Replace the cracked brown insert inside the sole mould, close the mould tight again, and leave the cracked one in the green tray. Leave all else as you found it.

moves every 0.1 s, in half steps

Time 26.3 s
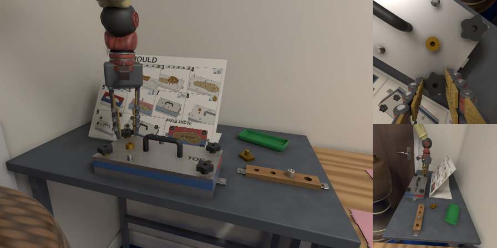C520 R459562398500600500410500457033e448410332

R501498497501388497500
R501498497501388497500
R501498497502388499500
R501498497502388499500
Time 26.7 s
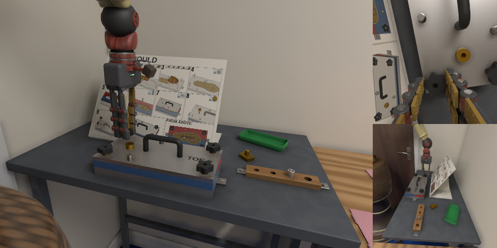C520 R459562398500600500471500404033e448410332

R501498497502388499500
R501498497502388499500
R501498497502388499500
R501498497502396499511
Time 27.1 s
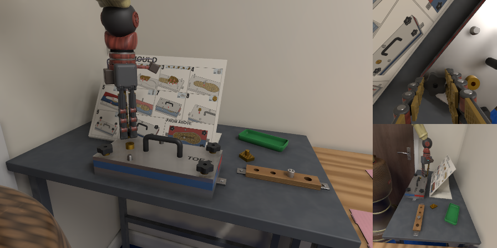C520 R458562398500600500551500414033e448410332

R501498497502432499500
R501498497502470499500
hold
hold
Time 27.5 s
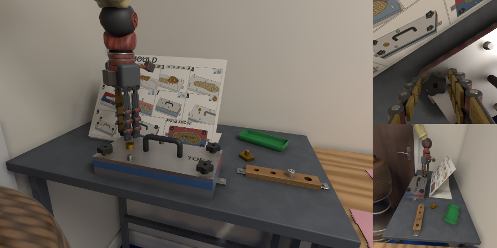C520 R458563398500600500569500428044e448410332

hold
hold
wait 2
R501496497501546502500
R502496496501594502500
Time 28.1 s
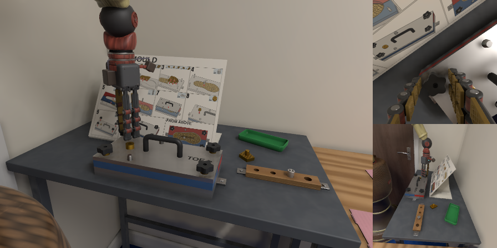C520 R458562398500600500559500419044e448410332

R502496496500612500500
R502496499500612500500
R502498499500612500500
R501498497501612502500
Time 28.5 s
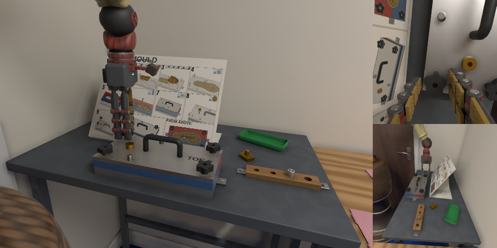C520 R458562398501600500479500402044e448410332

R501496497501612502500
R503496498500612500500
R503496498500612500500
R501498497501610502500
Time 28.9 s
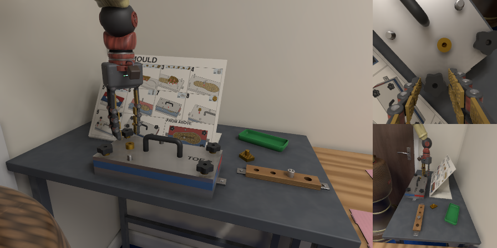C520 R459562398501600500419501441044e448410332

R501496497501610502500
R501496497501612502500
R502496499501612502500
R501498497498612501500
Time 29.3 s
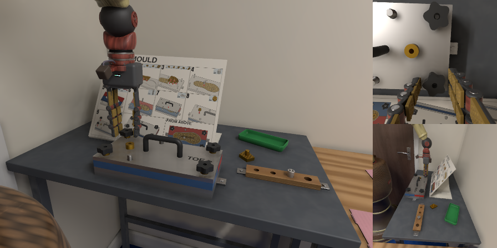C520 R458562398500600500405500530044e448410332

R502498496498612501500
R502496499501612502500
R502496499501612502500
R501496497500612500500
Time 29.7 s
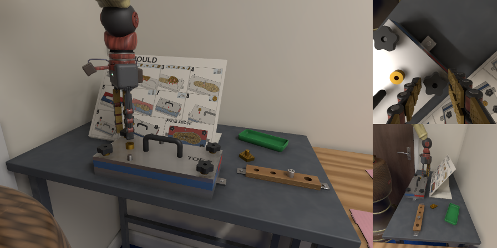C520 R458562398500600500459500591044e448411332

R501496497500612500500
R502496499500612500500
R502498499501612502500
R502498499501612502479
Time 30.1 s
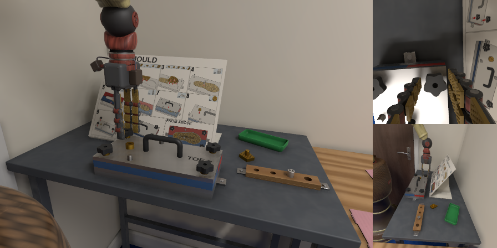C520 R458563398500600500540501592044e448411332

R501496497500612500500
R501496497500604500500
R501496497502564499500
R502496499500524500500
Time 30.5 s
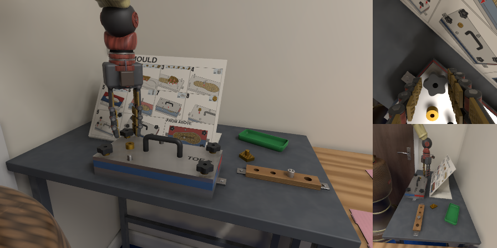C520 R458562398500600500589500545039e448411332

R502496499500504500500
hold
hold
hold
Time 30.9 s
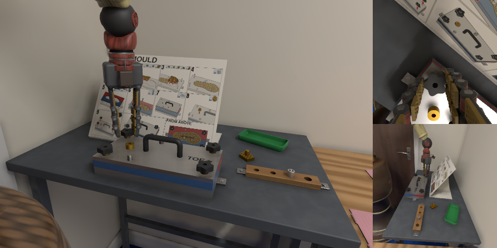C520 R458562398500600500590500543034e448411332

R501496497500454500500
R501496497500406500500
R501496497500388500500
R501496497500388500500
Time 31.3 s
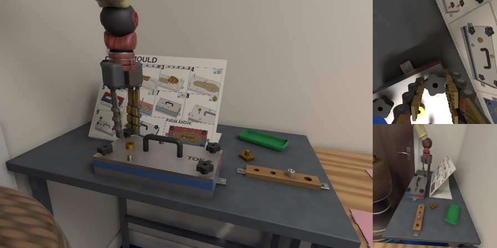C520 R458562398500600499555500584033e448411332

R502496499500388500500
R502496499500388500500
R502496499500388500500
R502496499500388500500
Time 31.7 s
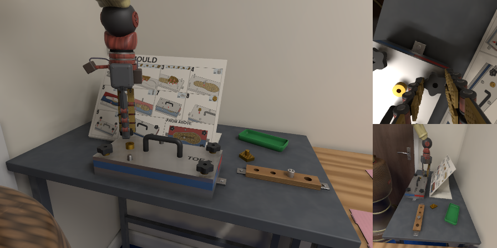C520 R458562398500600499485501599033e448411332

R501496497502388499500
R501494497502388499500
R501494497500388500500
R501494497500388500500
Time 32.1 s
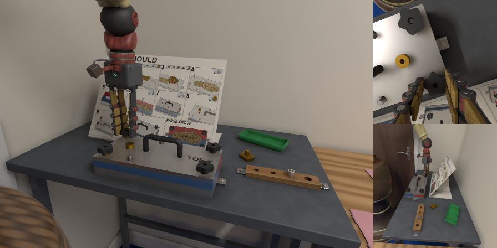C520 R459562398500600500411500546033e448411332

R501494497500388500500
R501494497500388500500
R501494497500388500500
R501494497499388498500
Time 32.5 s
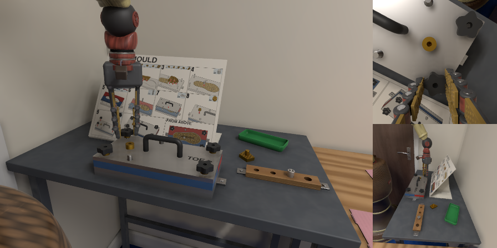C520 R459562398500600500406500465033e448411332

R501494497501388497500
R501494497502388499500
R501494497502388499500
R501492497502388499500
